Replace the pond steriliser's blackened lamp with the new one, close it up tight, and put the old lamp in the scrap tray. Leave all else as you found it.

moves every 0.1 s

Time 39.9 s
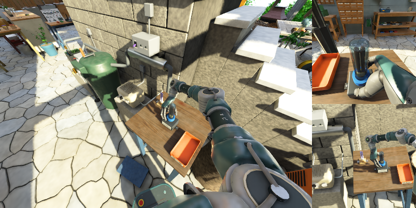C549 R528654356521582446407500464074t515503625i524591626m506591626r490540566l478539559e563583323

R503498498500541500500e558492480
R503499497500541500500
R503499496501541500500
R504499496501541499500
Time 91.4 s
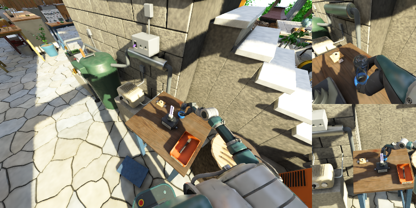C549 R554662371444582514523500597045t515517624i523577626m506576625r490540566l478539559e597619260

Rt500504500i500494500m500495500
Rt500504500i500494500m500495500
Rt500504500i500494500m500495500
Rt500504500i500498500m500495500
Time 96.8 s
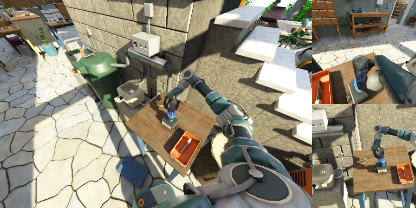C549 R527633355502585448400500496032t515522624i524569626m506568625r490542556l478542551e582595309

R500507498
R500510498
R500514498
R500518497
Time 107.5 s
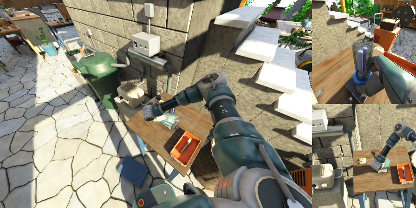C549 R528653355522582553592501460050t514514624i524579625m506579625r490541557l478541552e557569328

R496500502500541499500e478510502
R497500503500541499500e478507502
R497500504500540499500
R498499504500540499500
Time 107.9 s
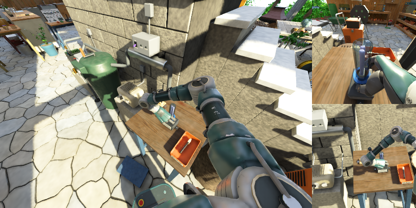C549 R527653355546582534558500419050t515515624i524579625m506579625r490542556l478542551e549574329

R499499504500541499500
R499499504500541499500
R500499504500540500500
R500499504500540500500
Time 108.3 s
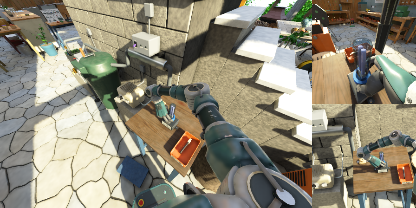C549 R527653355557582496494500400050t516515624i524580625m506579625r490542556l478542551e546580327

R501499504500540499500
R501499503500540499500
R502499502500540500500
R503498502500540500500e523503496
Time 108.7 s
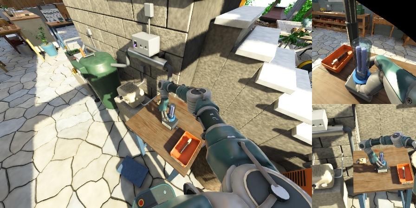C549 R527653355545582464438500422050t516515624i524580625m506579625r490542556l478542551e549585325

R503498501500540500500
R503498500500540500500
R503498500500541500500
R503497499499541500500e554496480
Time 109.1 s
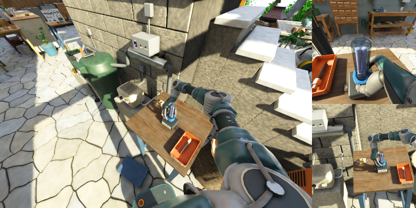C549 R528654355516582445404500472050t516514624i524579625m506579625r490542556l478542551e569585320

R503497498499540500500
R503497498500540500500
R503497497500540500500
R502497497500541501500e546487466
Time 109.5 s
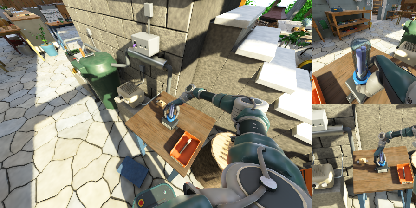C549 R528654355482582446405501532050t514515624i524579626m506579625r490542556l478542551e592582308

R502497496500541501500
R502497496500541500500
R501497495500540500500
R501498495500536500500
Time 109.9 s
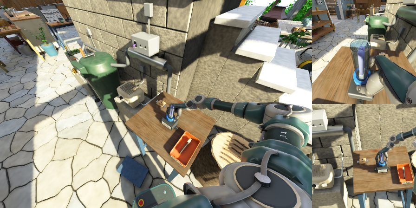C549 R528654355454582466441501581050t513515624i524579626m506579625r490542556l478542551e607574294

R500498496500529500500
R499497497501519500500t506536490i497480496r500501499
R499497498501508501500
hold
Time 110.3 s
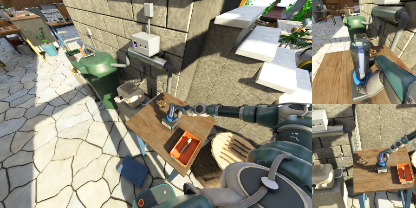C549 R529654355445582481468500595050t513515624i523579626m506579625r490543556l478542551e611569291

hold
Rt505529493i499484497m501484496
Rt502511499i500494500m500494499
Rt499500500i500501500m500501500
R498497498t500499500
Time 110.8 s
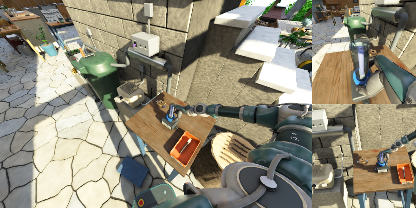C549 R528654355445581481467500595054t513512624i523581626m505581626r490543556l478542551e611570291

Rt500499500i499502500m500502500
Rt500499500i500502500m500502500
Rt500495500i500505500m500505500r500500501l500500501
Rt501491500i500510500m500509500r500499504l501498503
Rt501491500i500509500m501509500l500499503
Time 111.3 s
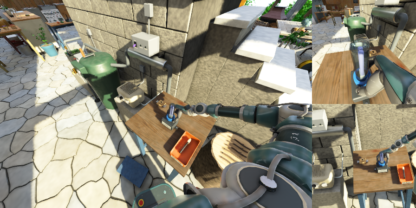C549 R529653355445581481467500595065t514507625i523587626m506587626r490542557l478541552e611570291

Rt501495500i500504500m501504500r500498506l501498505
R498499498500499499500r500500504l500500503
R498499500500492499500t501500500r500500503l500500503
R498499502500484499500r500500502l500500502
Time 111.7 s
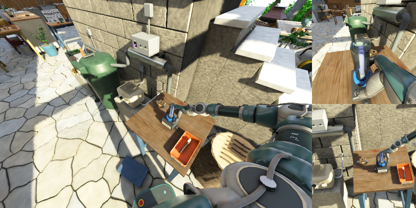C549 R528653355447582479463500593074t515502624i523591626m506591626r490541563l478540557e611571291

R498499502500473500500r500500502e489516511
R497498503501464501500r500500502
R495498502501460501500l501500501
R495499501501459500500r500499501e465517533
